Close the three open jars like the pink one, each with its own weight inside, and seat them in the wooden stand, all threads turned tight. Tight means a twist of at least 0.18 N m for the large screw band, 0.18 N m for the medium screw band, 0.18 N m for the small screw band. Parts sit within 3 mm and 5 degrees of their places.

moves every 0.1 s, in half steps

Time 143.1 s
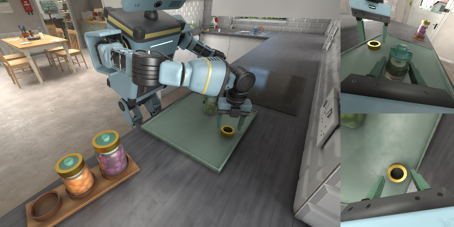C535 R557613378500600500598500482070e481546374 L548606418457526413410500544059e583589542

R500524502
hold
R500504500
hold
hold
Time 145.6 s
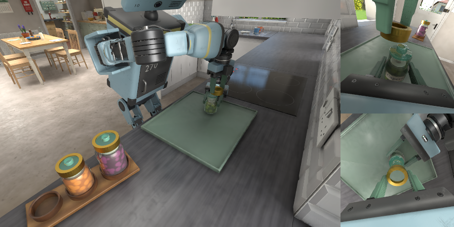C535 R551587416500600500582500557054e484530379 L548606418457525413410500544058e583589542

hold
R500500500
hold
hold
hold
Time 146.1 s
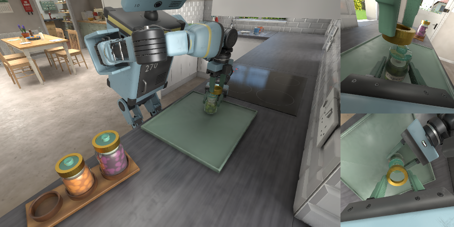C535 R551587417500600500581500558054e484530379 L548606418457525413410500544058e583589542

R491506512
R485512521
R489516516
R496520504
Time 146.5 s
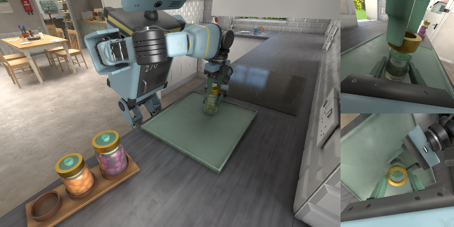C535 R549589420500600500581500558054e484531379 L548606418457525413410500544058e583589542

R500524500
R500526500
R500522500
R500516500
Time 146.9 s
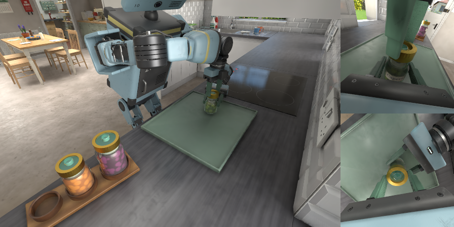C535 R549595420500600500581500558054e484534378 L548606418457525413410500544058e583589542

R500510498
hold
hold
R500504498500546502500
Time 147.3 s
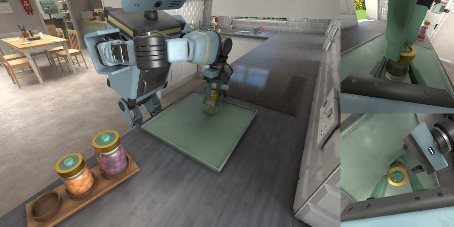C535 R549595420500600500581500558054e484534378 L548606418457525413410500544058e583589542

R500504498500590502500
R500504498500606502500e500484504
R502504498500606502500
R502504500500606502500
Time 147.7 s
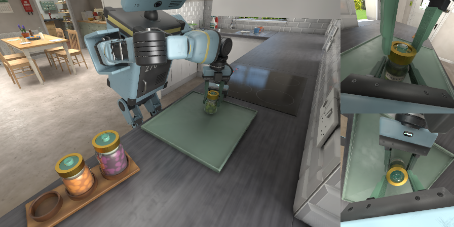C535 R549595420500600500599500490054e484531379 L548606418457525413410500544058e583589542

R502504500498608502500
R502504500500608502500
R502504498500608502500
R502504498500608502500e500482506
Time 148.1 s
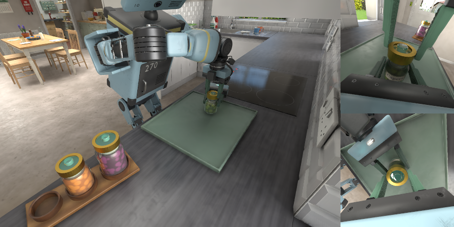C535 R549596420500600500561500421054e484529380 L548606418457525413410500544058e583589542

R502506498500608502500
R502506500500606502500
R502506498500606502500
R502506498500608502500
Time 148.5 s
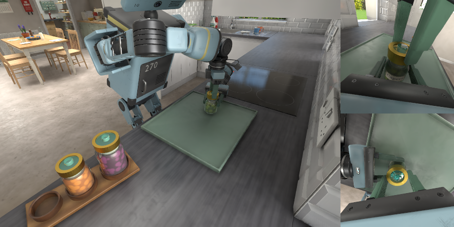C535 R549596420500600500486500401054e484525381 L548606418457525413410500544058e583589542

R502506498500608502500e504482510
R502506498500608502500
R502506498500608502500
R502506498500608502500
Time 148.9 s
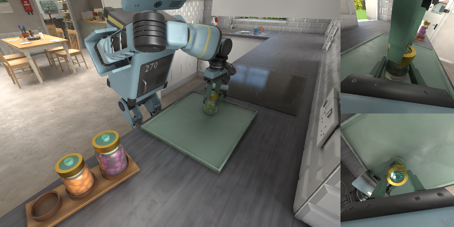C535 R549596420500600500419500442054e484521383 L548606418457525413410500544058e583589542

R502506498500608502500
R502506498500606502500e503474516
R502506498498606502500
R502506498498608502500
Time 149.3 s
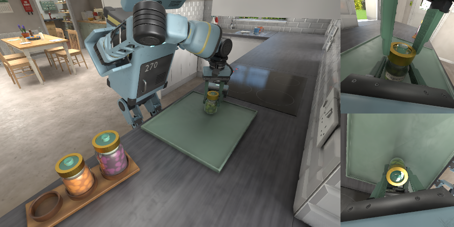C535 R549596420500600500402500518054e484516386 L548606418457525413410500544058e582589542

R502506498500600502500
R500506498500564502500
hold
R500506498
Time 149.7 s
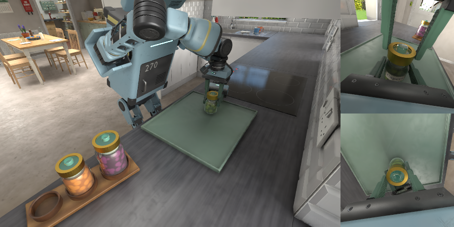C535 R549596420500600500421500561054e485513388 L548606418457525413410500544058e582589542

hold
R500506498500500500512
hold
hold
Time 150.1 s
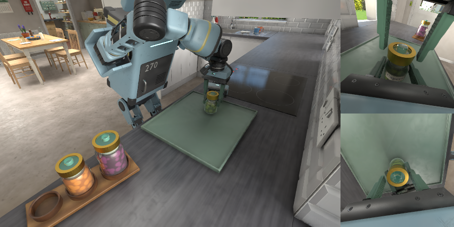C535 R549597420500600500421500561066e485513388 L548606418457525413410500544058e583589542

hold
R500500500500494500500
R500500500500456500500
R500500500500416500500
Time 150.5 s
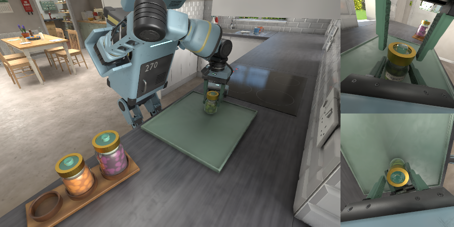C535 R549597420500600500413500549066e485514387 L548606418457525413410501544058e583589542

R500502500500398498500
R500500500500394498500
R500500500500394498500
R500500500500394498500e497518488
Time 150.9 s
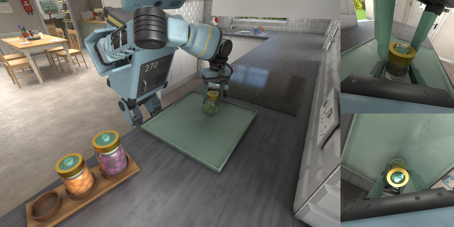C535 R549597420500600500404500473066e485520384 L548606418457525413410500544058e583589542

R500502500500394498500
R500502500500394498500
R500500500500394498500
R498500500500394500500e502518494
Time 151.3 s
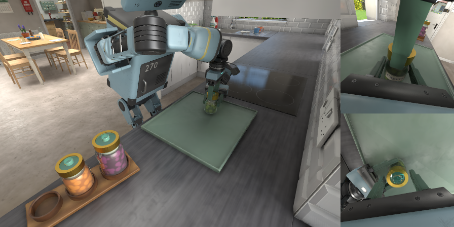C535 R549597420500600500453500412066e484524382 L548606418457526413410500544058e583589542

R500502500500394498500
R500502500502394498500
R500500498500394498500e500512496
R500500500500394498500
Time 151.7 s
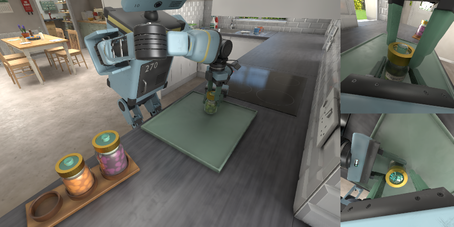C535 R549597420500600500531500405066e484528380 L548606418457526413410500544058e583589542

R500502502500394498500
R500502500500396498500
R500500500500394498500e498510496
R500500500500394498500
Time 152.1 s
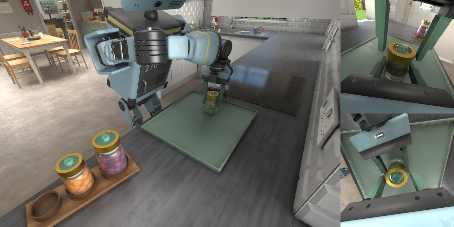C535 R549597420500600500590500457066e484531379 L548606418457526413410500544058e583589542

R500502500500394500500
R500502498500394500500
R500500500500394498500e498510496
R498502500500394498500
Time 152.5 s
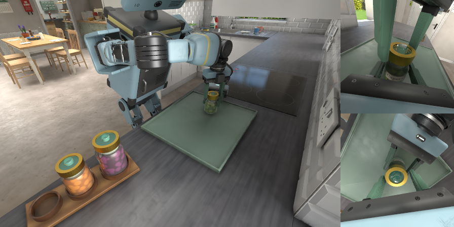C535 R549597420500600500594500535066e485534379 L548606418457525413410500544058e583589542

R500502500502394498500
R500500500502396498500e500506498
R500500498500396498500
R500500500498394498500
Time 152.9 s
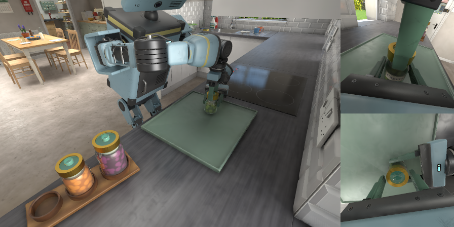C535 R549598420500600500540500592066e484536378 L548606418457525413410500544058e583589542

R500500500500394498500
R500502502500400500500
R500502500500438500500e502500502
hold
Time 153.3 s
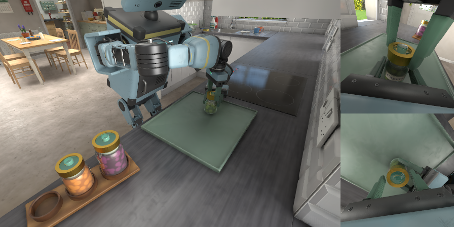C535 R549598420500600500475500597066e485538378 L548606418457525413410500544058e583589542

hold
R500500498500500500500
hold
R500500500
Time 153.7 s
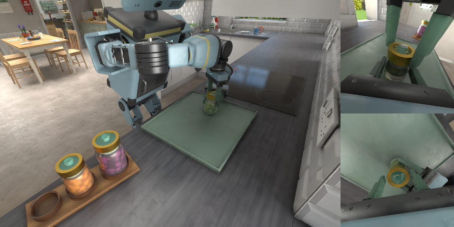C535 R549598420500600500474500596066e485538378 L548606418457525413410500544058e583589542

hold
hold
hold
R500500502
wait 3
R500500500500500500492
hold
R500500500500500500492
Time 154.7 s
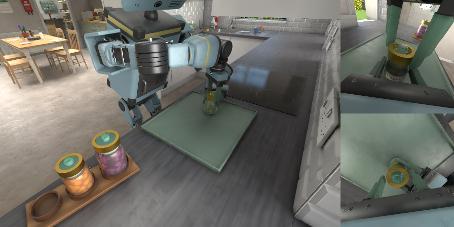C535 R549598420500600500474500596066e485538378 L548606418457525413410500544058e583589542

hold
hold
R498500500500500500492
hold
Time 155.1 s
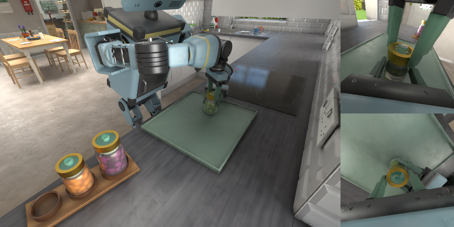C535 R549598420500600500474500596054e485538378 L548606418457525413410500544058e583589542

R500500500500500500492
hold
R500500498500500500492
R500500498500524500492
R500500498498568500500
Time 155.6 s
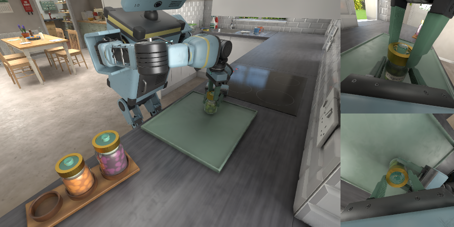C535 R549598420500600500488500599054e485538378 L548606418457526413410500544058e583589542

R500500498498596502500
R500500498500604502500
R500500500498606502500
R500500500498608502500e504484506
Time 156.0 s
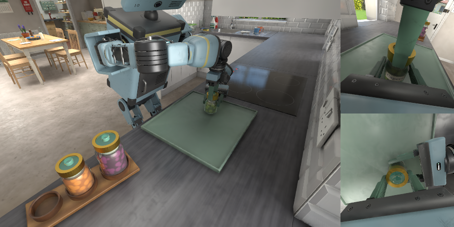C535 R549598420500600500562500578054e484537378 L548606418457525413410500544058e583589542

R500500500498606502500
R500500500500606502500
R500500500500606502500
R500500500500606502500
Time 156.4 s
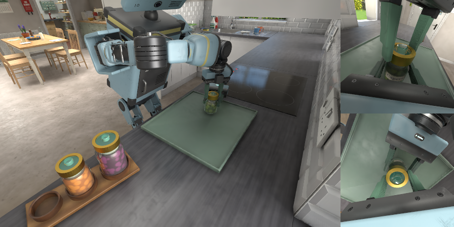C535 R549598420500600500600500510054e484534378 L548606418457525413410500544058e583589542

R502500500500606502500e502482506
R502500500500606504500
R502500500500606504500
R500500500500606502500
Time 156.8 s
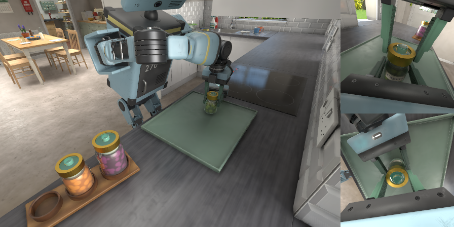C535 R549598420500600500576500435054e484531379 L548606418457525413410499544058e583589542

R500500500500606502500
R502500500500608502500
R502500500500608504500e502482508
R502500500500606502500
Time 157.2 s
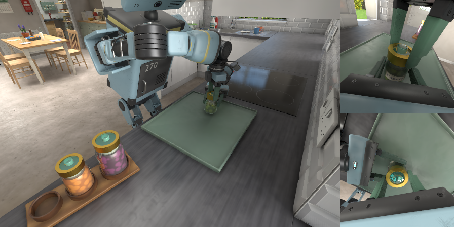C535 R549598420500600500505500400054e485528381 L548606418457526413410499544058e583589542

R502500500500606502500
R502500500500606502500
R502500500500606502500
R502500500500606500500e502478510
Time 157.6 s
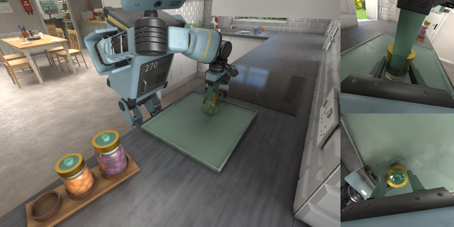C535 R549598420500600500431500427054e485525382 L548606418457526413410500544058e583589542

R502500500500606500500
R502500500500606502500
R502500500500606502500
R502500500500606502500
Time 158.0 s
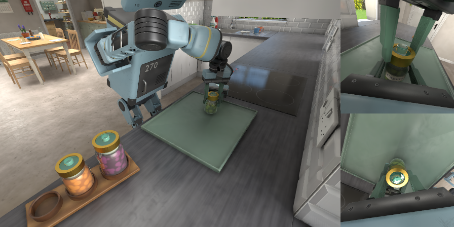C535 R549598420500600500400500499054e485520384 L548606418457526413410500544058e583589542

R500500500500606502500
R500500500500608502500e501472518
R502500500500586502500
R502500500500544500500
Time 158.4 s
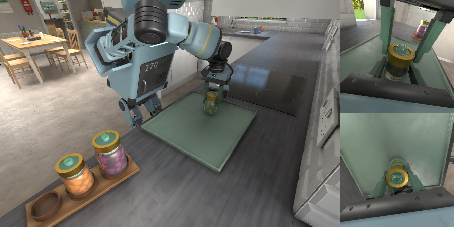C535 R549598420500600500419500559055e485515387 L548606418455526414411500546058e582589542

hold
R502500498500506500500
hold
L500500500500498500531
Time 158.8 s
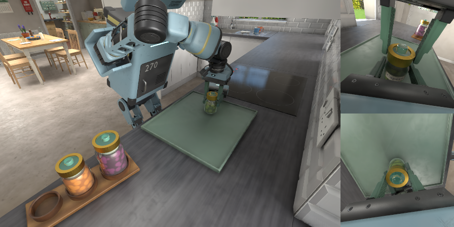C535 R549598420500600500421500561054e485515387 L548606418456526414411500546058e582589542

R502500498500504500490
hold
hold
hold
